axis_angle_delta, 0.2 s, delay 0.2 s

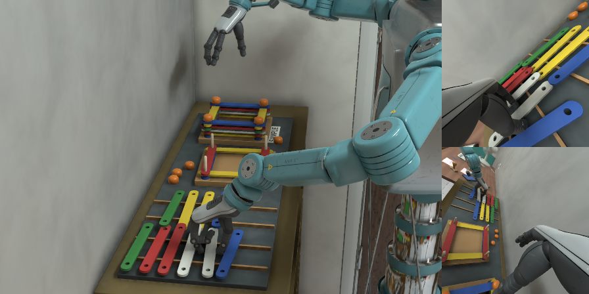R 524 -211 282, 1 0 -100, 64 77 0, 96, tips 15 -12 123, 21 106 124, 4 106 125. L 497 368 30, 0 0 -100, -100 0 0, 15, tips 15 -25 124, 16 -68 125, 6 -44 75. Base. Camera 317 1619 834, 11 -91 -41, -99 -12 -1

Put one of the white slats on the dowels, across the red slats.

right position: 0.0 0.0 0.0
left position: -0.1 0.0 0.0; rotation: -0.05 -0.07 1.00 3.5; gripper: 0.5; thumb: 0.0 -0.6 0.0; index: 0.0 0.6 0.0; middle: 0.0 0.0 0.0
base: 0.0 0.0 0.0
